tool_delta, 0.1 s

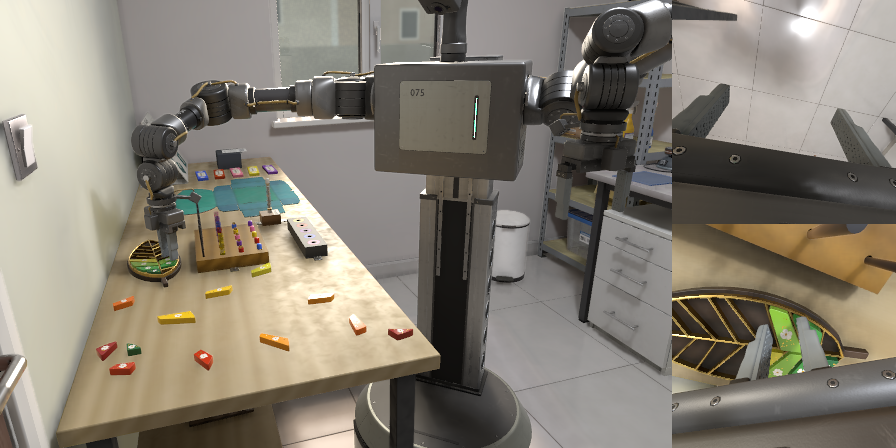R -438 477 1181, 0 100 0, 75 0 -66, 28. L 444 277 848, 0 100 0, 96 0 28, 110. Base. Camera 515, -1 33 94, 100 3 0

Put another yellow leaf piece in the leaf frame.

R499501497500500499506 L500500500 B500500500
